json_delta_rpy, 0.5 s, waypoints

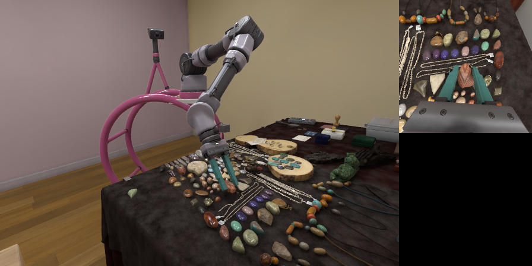R 431 -770 49, 40 -48 -78, -77 -64 0, 34. Camera 429 -1328 374, -14 95 -28, 99 14 -3

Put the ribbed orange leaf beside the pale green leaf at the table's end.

{"arm": {"position": {"x": -175.3, "y": -75.0, "z": 2.7}, "rotation": {"roll": -0.3, "pitch": -0.2, "yaw": -19.2}, "grip": 0.39}}
